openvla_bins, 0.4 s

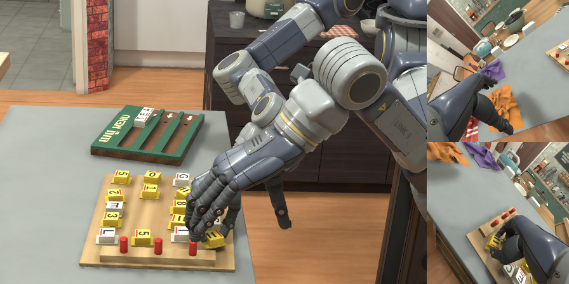R 0 163 1273, -6 91 41, -91 12 -40, 12, tips 15 28 124, 16 66 125, 6 43 72, -10 40 63, -21 39 57. L 34 103 910, -5 91 42, 99 -1 15, 96, tips 15 12 123, 21 -106 124, 4 -106 125, -13 -107 122, -28 -104 102. Base. Camera 716, 5 -91 -41

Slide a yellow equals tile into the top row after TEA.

122 84 144 127 136 131 0 128 129 128 128 128 128 128 128 124 128 128 125 128 129 126 128 128 128 128 128 128 255 128 128 128 128 128 128 128 128 128 128 128 128 128 128 128 128 128 128
